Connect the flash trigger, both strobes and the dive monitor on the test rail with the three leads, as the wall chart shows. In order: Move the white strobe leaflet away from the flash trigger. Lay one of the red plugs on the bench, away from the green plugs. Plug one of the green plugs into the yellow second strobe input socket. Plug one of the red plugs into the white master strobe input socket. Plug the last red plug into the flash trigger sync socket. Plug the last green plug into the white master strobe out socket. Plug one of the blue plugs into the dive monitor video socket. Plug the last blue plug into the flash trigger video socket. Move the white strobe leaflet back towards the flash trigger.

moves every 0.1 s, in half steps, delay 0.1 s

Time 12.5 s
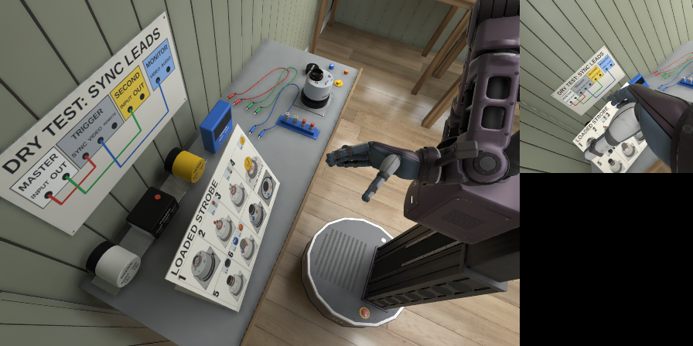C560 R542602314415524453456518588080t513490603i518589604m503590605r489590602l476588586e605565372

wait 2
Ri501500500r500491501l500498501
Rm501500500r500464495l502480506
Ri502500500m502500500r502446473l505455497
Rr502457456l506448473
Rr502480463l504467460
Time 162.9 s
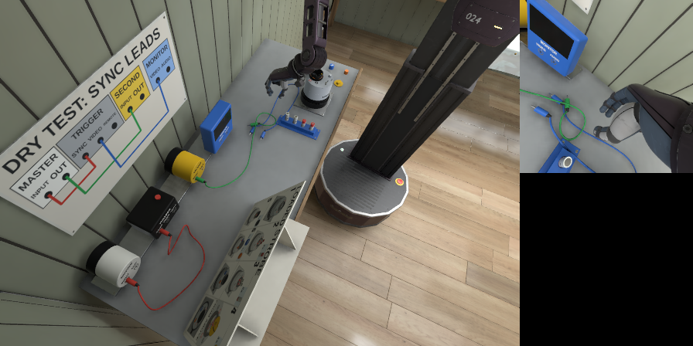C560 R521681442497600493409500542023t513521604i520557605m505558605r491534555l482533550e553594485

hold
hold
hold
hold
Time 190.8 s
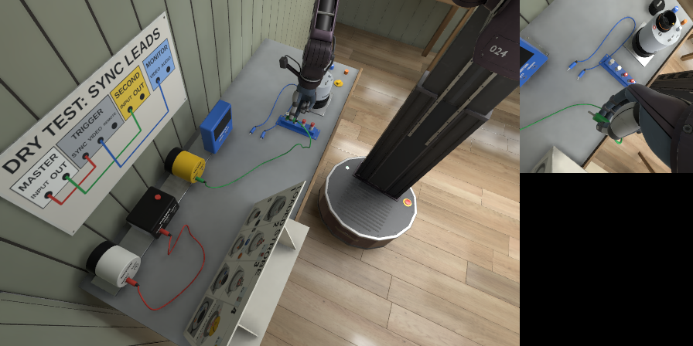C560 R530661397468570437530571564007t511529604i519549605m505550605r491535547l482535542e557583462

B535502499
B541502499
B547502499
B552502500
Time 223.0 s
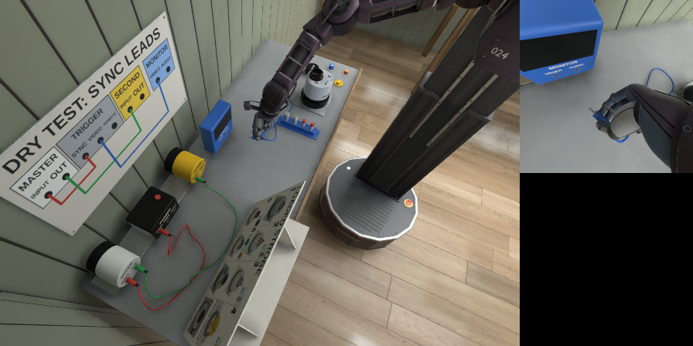C560 R505691400488584447489552585007t514531603i520552604m505551605r492536547l482535543e557604437

R507496483489520496500
R506496489492514498500m500491495
R504496493494508499500
hold
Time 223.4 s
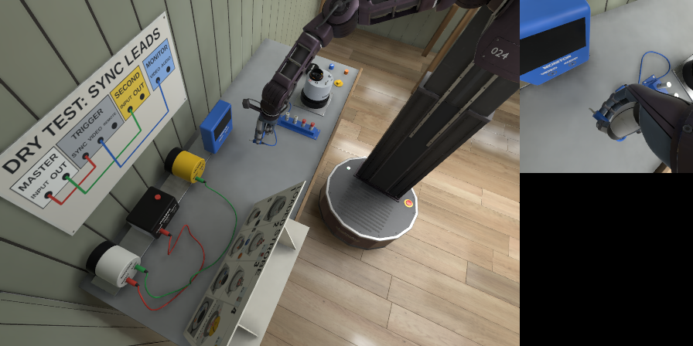C560 R506691396482580443504559581007t514531603i520552604m505551605r492536547l482535543e557604437

R503498499
hold
hold
hold
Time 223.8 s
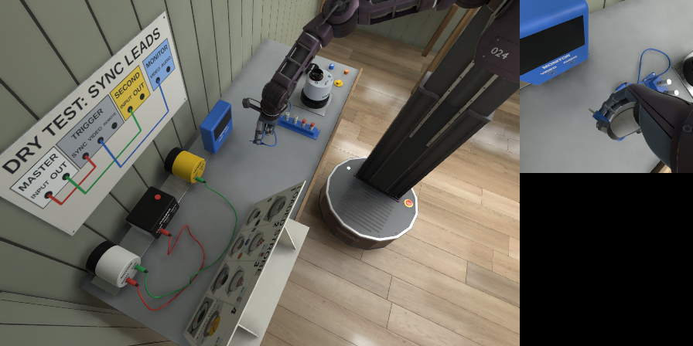C560 R506691396481579442506560580007t514531603i520551604m506551604r492536547l482535543e557604437

R505498503 B501500500
R507498504 B503499500
R509500505 B505499500
R511500506 B506498500
R514500508 B507498500
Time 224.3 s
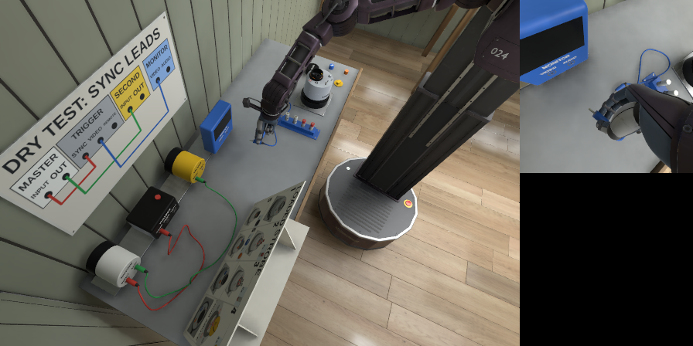C560 R506691396481579442506560580007t514531603i520551604m506551604r492536547l482535543e556604438

R515498510 B507498500
R518498512 B509498500
R520498513t502516494i498493498 B510497500
R521498516 B511497500
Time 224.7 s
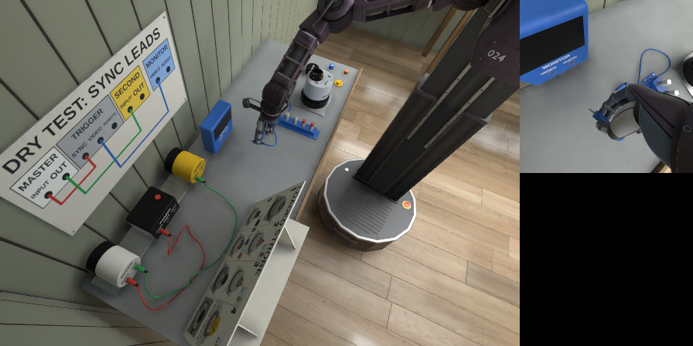C560 R506691396481579442505560580007t514531603i520551604m506551604r492536547l482535543e554602439

R522500514 B512497500
R524498518 B513496500
R525498516 B514496499
R526500519 B514496499
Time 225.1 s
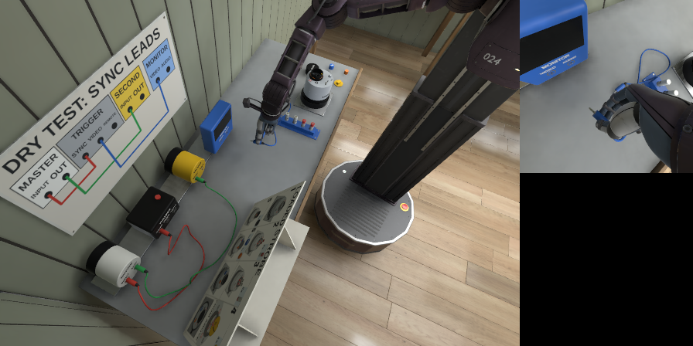C560 R506691396481579442505560580007t514531603i519552605m506551604r492536547l482535543e549600441

R526500519 B515496500
R528498520 B515496500
R528498520 B516496500
R530500521 B516496500
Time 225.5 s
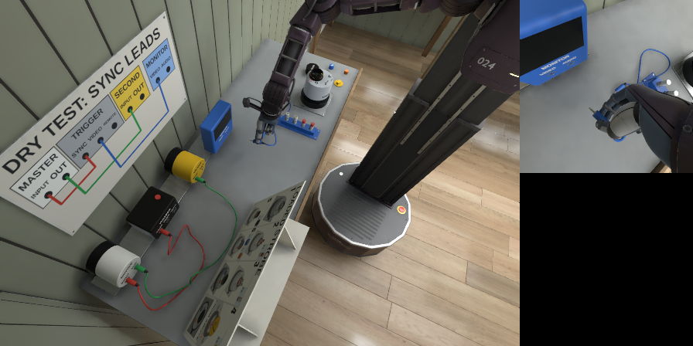C560 R506691396481579442506560580007t515531603i519552605m506551604r492536547l482535543e545598442

R528498520 B516495500
R530498521 B516495500
R529500523 B516496500
R528500520 B515496500
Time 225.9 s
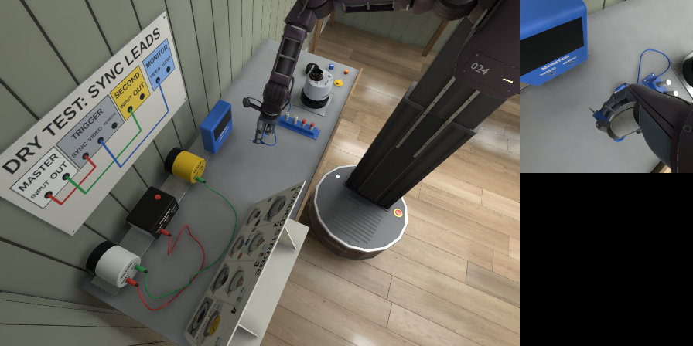C560 R506691396481579442506560580007t515531603i519552605m506551604r492536547l482535543e539595442

R527498517 B514496500
R526498519 B514496500
R526498519 B514496499
R523500517 B513496499
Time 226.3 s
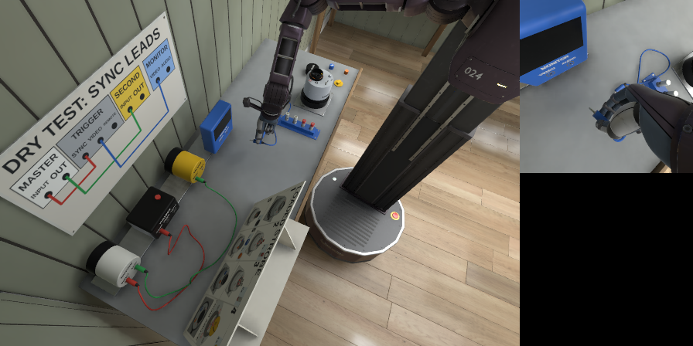C560 R506691396481579442506560580007t515531603i519552605m506551604r492536547l482535543e536593442

R523500517 B513497500
R522498514 B512497500
R521498512 B511497500
R517500511 B509498500
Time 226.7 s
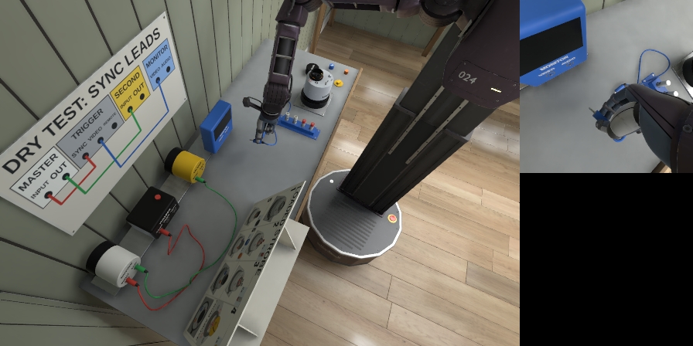C560 R506691396481579442506560580007t515531603i519552605m506551604r492536547l482535543e531591441

R515500510t500516493i500493498m499492497 B508498500
R516498509 B507498500
R512498507t500517493i500492498m499491497 B506498500
R508498507 B504499500
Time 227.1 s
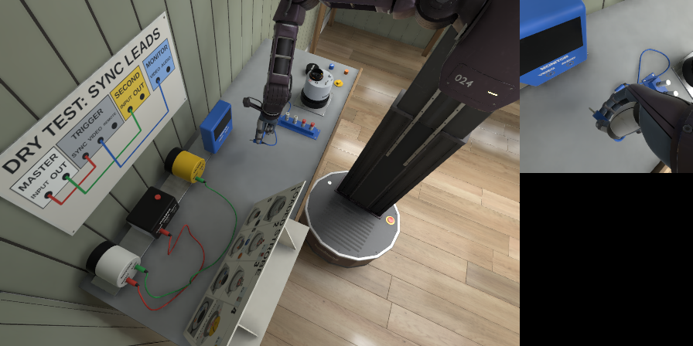C560 R506691396481579442506560580007t514532603i520552605m506551604r492536547l482535543e529590440

R507498504i499491497m499489495 B503499500
hold
hold
R503500499
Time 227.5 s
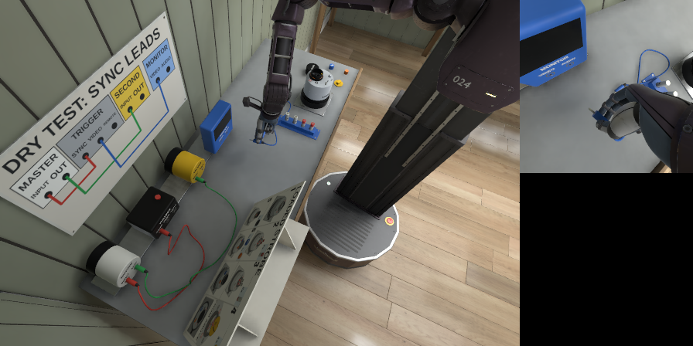C560 R506691397481579442506560580007t514531603i520552605m506551605r492536547l482535543e529589440

hold
hold
hold
R502500492496506498500
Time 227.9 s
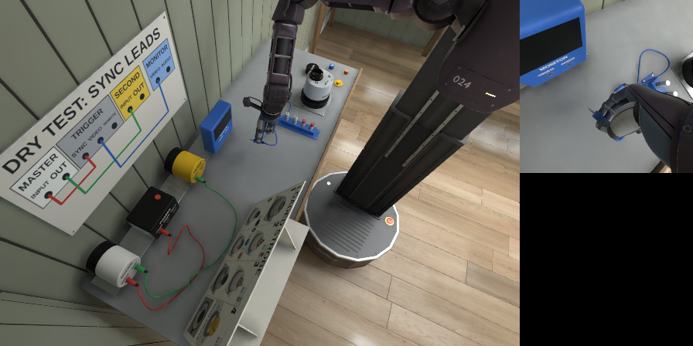C560 R507691397481579442506560580007t514531603i520551605m506551605r492536547l482535543e529590440

R503504486492512498500
R503506481490518497500
R505506478489524496500
R505508475487526495500
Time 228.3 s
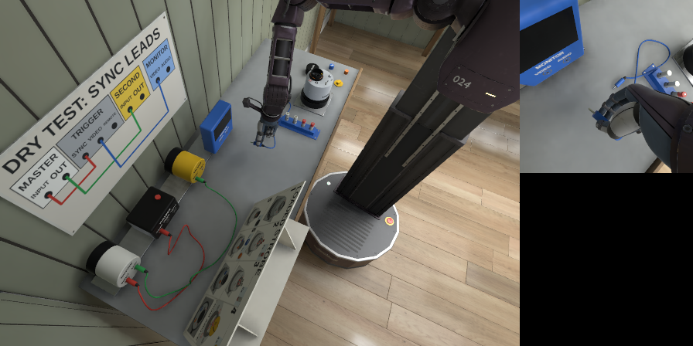C560 R507692393475575439517565574007t514531603i520551605m506551605r492536547l482535543e529591439

R505510475487524495500
R497518480489518496500
R492524486492512498500
R488528493496508500500
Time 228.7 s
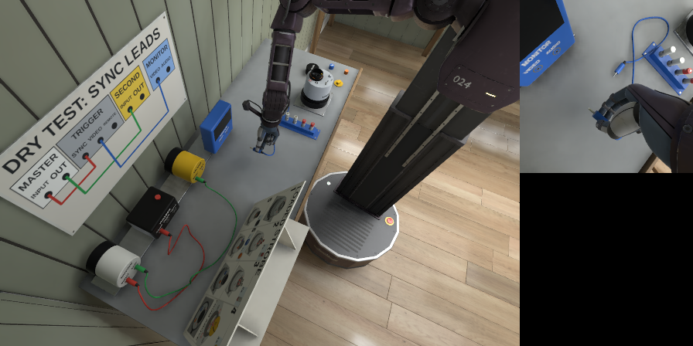C560 R506695389469571437529570566007t514531603i520551605m506551605r492536547l482535543e528594438

R488526498
R491520500
R496512500
hold
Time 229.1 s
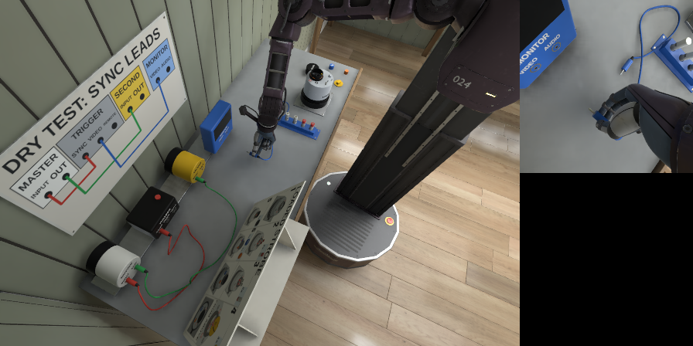C560 R503700389468571437530571564007t514531603i520551605m506551605r492536547l482535543e528598435

hold
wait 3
R485498506t502518492i498493498
R467498514
R451498523
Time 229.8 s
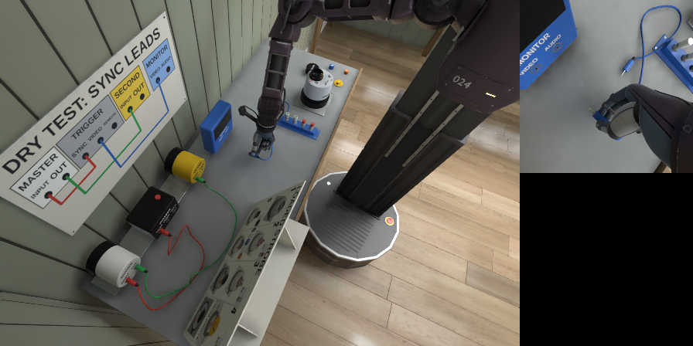C560 R502700389468571437530571564007t514531603i520552605m506551605r492536547l482535543e528598434

R442498527500498500500
R441496524
R449498522
R463500518
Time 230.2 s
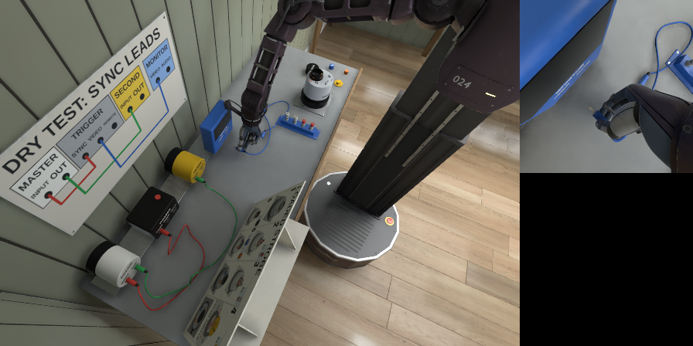C560 R490700394468571437530571564007t515532603i519552605m506550605r492536547l482535543e528599433

R472498514t500517493i499491497
R484498509
R491498504
hold
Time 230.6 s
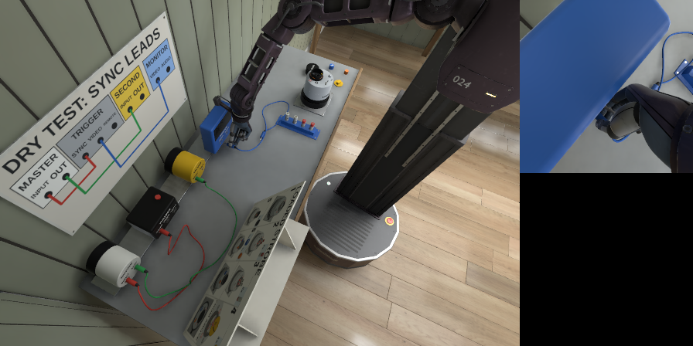C560 R483700398469571437530571564007t515532603i519552605m506550604r492536547l482535543e528601432

hold
hold
R497498501
R495498502
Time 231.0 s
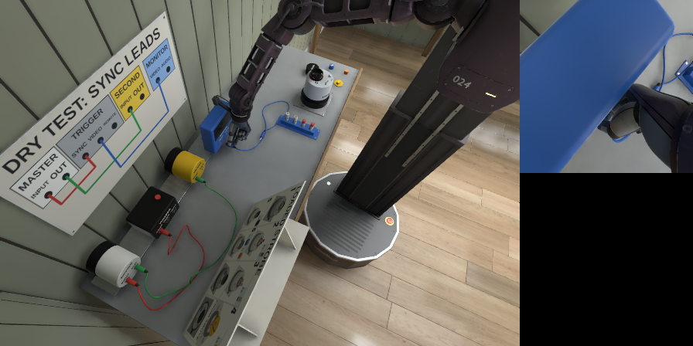C560 R482700398468571437530571564007t515532603i519552605m506550604r492536547l482535543e528601432

R494500503
R494498503
R494498503
R494498503
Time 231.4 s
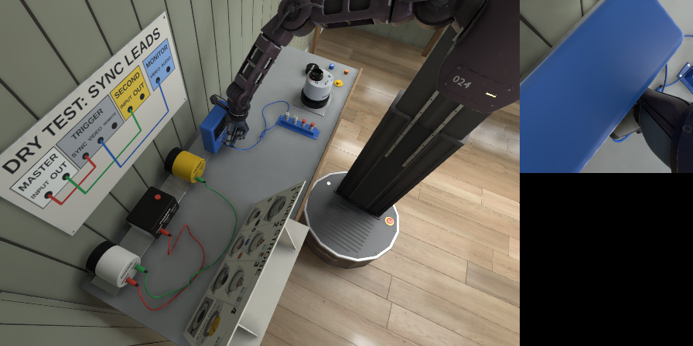C560 R481700399469571437530571564007t514532603i519552605m506550604r492536547l482535543e528602431

hold
hold
hold
R507498495
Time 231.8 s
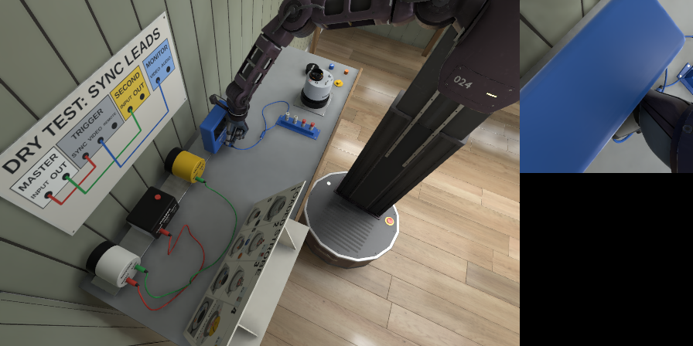C560 R480700399469571437530571564007t514532603i519552605m506550604r492536547l482535543e528603431

R522498489
R537500482
R543498480
R531498485
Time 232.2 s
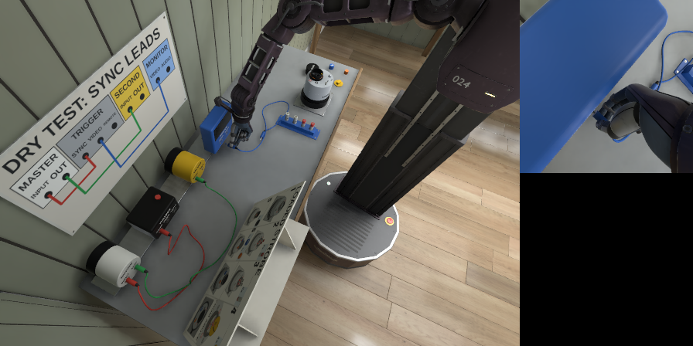C560 R486700396468571437530571564007t514531603i519552605m506550604r492536547l482535543e528600433

hold
R503498499
hold
hold
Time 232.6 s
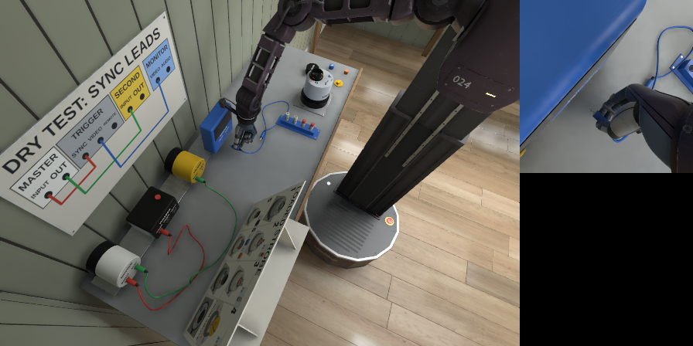C560 R488700396468571437530571564007t514531603i519552605m506550604r492536547l482535543e528600433

hold
R482502508503496504500
R465504517503494506500
R474502513502496505500
R494500503501498503500
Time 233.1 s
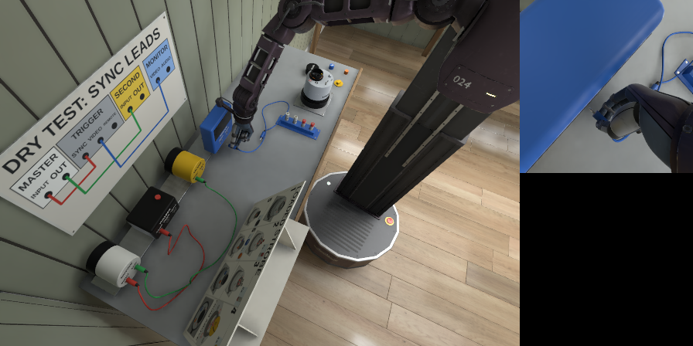C560 R484700398468571437527571566007t514531603i519552605m506550604r492536547l482535543e528601432

R501498498
hold
hold
hold
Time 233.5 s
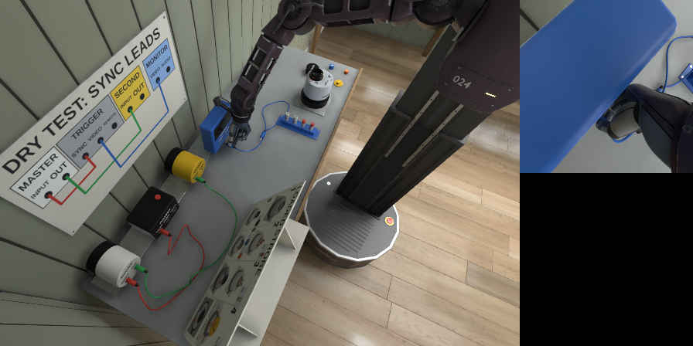C560 R482701398468571437525571566007t514531603i519552605m506550604r492536547l482535543e528602432

hold
R500498500
R496498503
R494498503
R494498503
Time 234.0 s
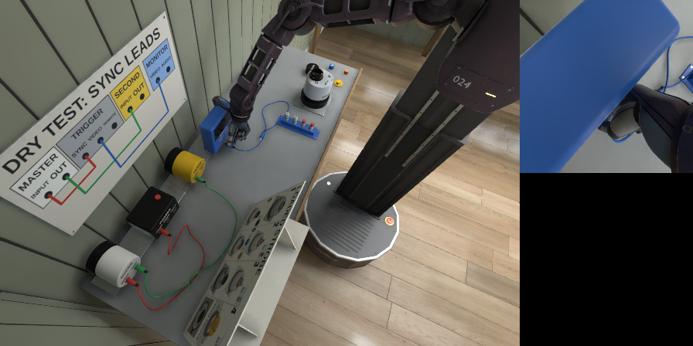C560 R482701399468571437525571566007t514531603i519552605m506550604r492536547l482535543e528602431

R494500503
R494500503
Rt500518493i500493498
hold
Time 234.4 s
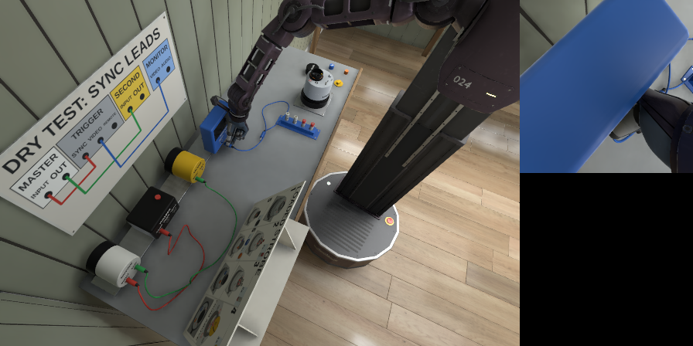C560 R481701399468571437525571566007t513531603i519552605m506550604r492536547l482535543e528603431

R495498502
hold
hold
R507496495t503518492
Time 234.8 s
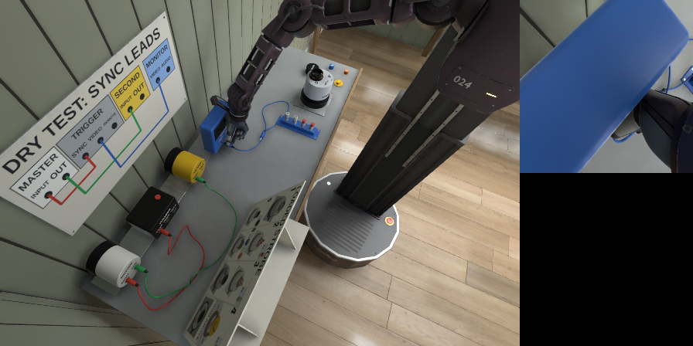C560 R480701399469571437525571566007t512531604i520552605m506550604r492536547l482535543e528603431

R522496489
R537496482
R543494480
R531496485
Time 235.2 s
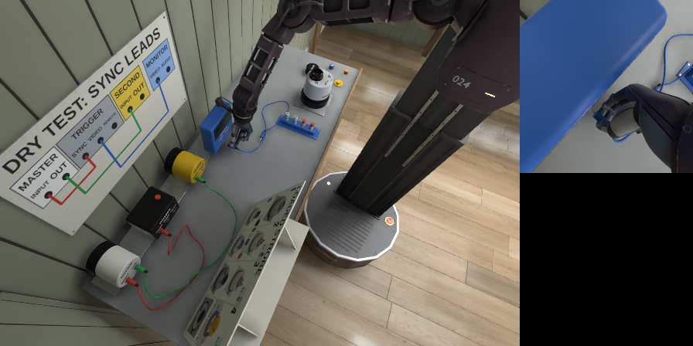C560 R485700397468571437525571566007t514532604i520552605m506550604r492536547l482535543e528601432

R513498493
hold
hold
hold
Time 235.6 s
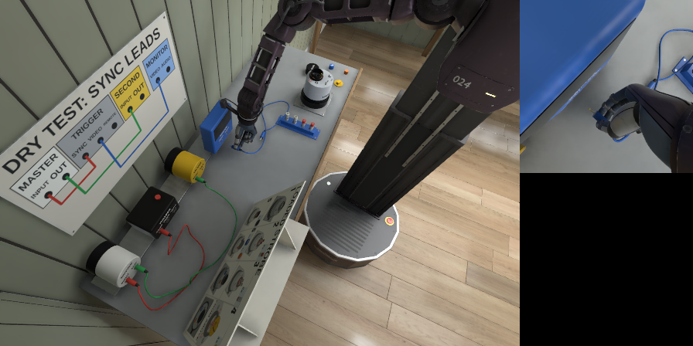C560 R488700396468571437525571566007t514532604i520552605m506550604r492536547l482535543e528600433

hold
R484496509503504506500
R468496517504510509500
R475498512503508506500
hold
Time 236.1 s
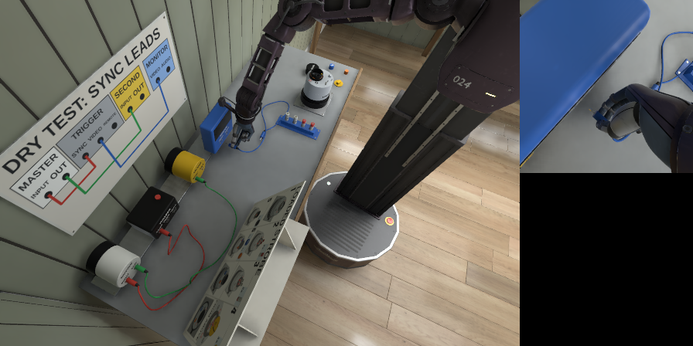C560 R484700398464570439525570566007t514532604i520552605m506550604r492536547l482535543e528600433

hold
hold
R498498499
R495498502
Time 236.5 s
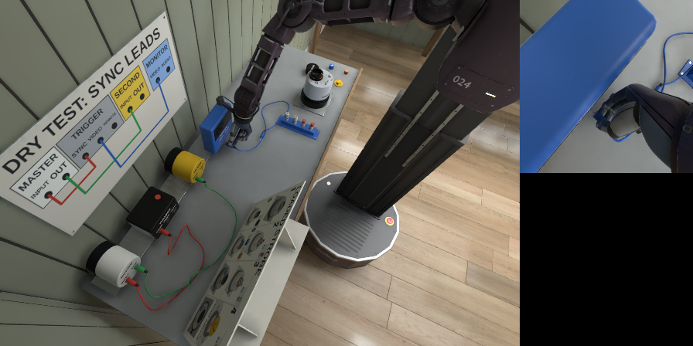C560 R483700398462570440525570567007t514532604i520552605m506550604r492536547l482535543e528600432

R494498503
R494500503
R494500503
R495498502
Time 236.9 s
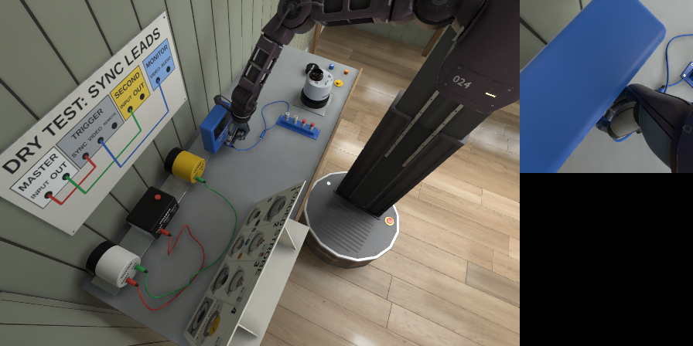C560 R480700399462570440525570567007t514532604i520552605m506550604r492536547l482535543e528601432

R497498501t503518492m499491496
R499498502
hold
hold
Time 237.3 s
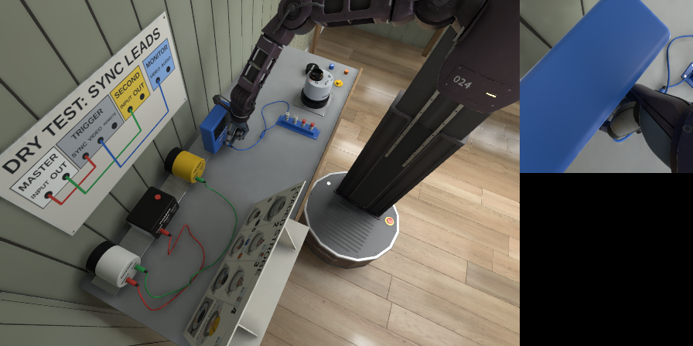C560 R480700399462570440525570567007t514532604i520552605m506550605r492536547l482535543e528601431

R496498503
R493498505
R490498506
R488498505
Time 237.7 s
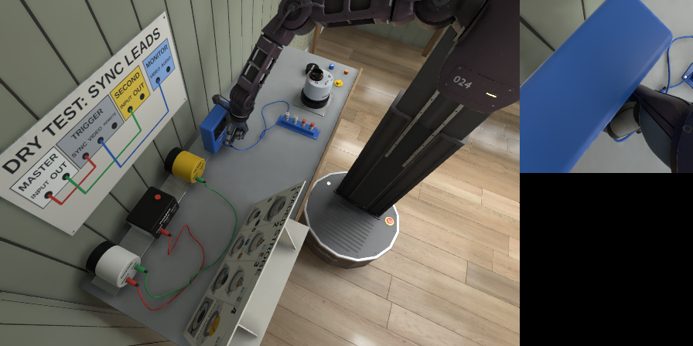C560 R480700400463571440525570567007t513532604i520552605m506551605r492536547l482535543e528601431

hold
hold
R500498500t504519491i498492497m499490495
R503498499t503515494i499494498m499492497
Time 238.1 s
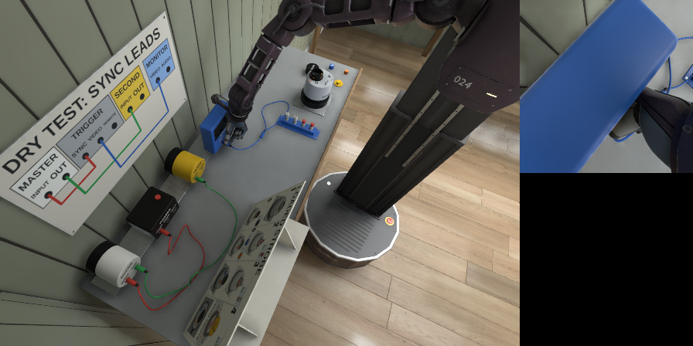C560 R479700400463571440525570567007t513532603i520552605m506551605r492536547l482535543e528602431

R503498499t501505498i500498499m500497499
Rt500499500i501501500m500501500
Rt500497500i500503500m500503500
Rt500496500i500504500m500504500
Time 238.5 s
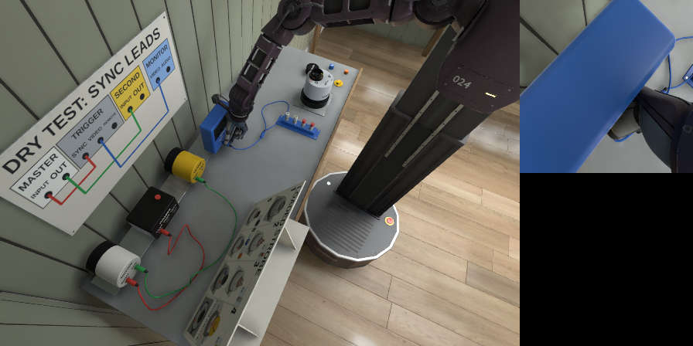C560 R479700400462570440525570567010t513530604i520553605m506552605r492536547l482535543e528601431

hold
Rt500497500i500501500r500500501l500500501
Rt500497500r500497503l500499503
Rt500497501r500498505
Rr500499503l501499504
